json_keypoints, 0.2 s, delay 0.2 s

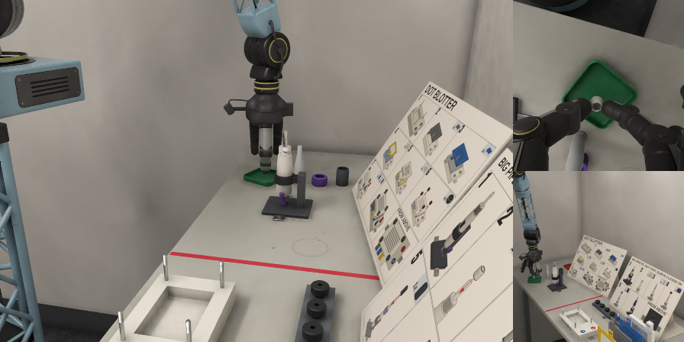R 503 -363 867, 0 0 -100, 89 46 0, 11, tips 0 -21 175, 30 105 171, 0 14 176, -30 105 171. Base. Camera -500 -879 1250, 83 45 -34, 48 -88 0
{"arm": {"points": [502.8, -363.0, 986.6, 488.8, -370.2, 866.6, 516.5, -355.9, 866.6], "thumb": [0.0, -20.6, 174.5], "index": [30.3, 105.1, 171.5], "middle": [0.0, 13.8, 176.5], "ring": [-30.3, 104.6, 171.2]}, "base": [0.0, 0.0, 0.000]}

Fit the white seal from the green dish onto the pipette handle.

{"arm": {"points": [500.8, -364.5, 1076.9, 491.3, -368.8, 957.0, 509.4, -360.3, 956.9], "thumb": [0.0, -14.6, 172.8], "index": [30.3, 97.0, 175.3], "middle": [0.0, 4.3, 172.8], "ring": [-30.3, 95.0, 176.2]}}
